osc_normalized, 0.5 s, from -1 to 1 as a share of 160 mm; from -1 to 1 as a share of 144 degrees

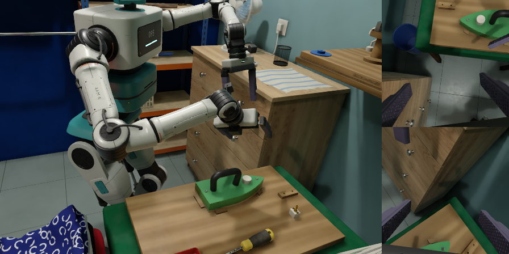R 546 -81 904, 32 67 -67, 94 -13 32, 128. L 491 80 952, 25 -18 -95, -58 -81 0, 128. Base. Camera 558 -965 1395, -21 85 -49, 96 28 7

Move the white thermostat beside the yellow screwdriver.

[-0.002, 0.002, -0.002, 0.000, 0.000, 0.000, -1.00, 0.000, 0.000, 0.000, 0.000, 0.000, 0.000, -1.00, 0.378, -0.046, -0.095]
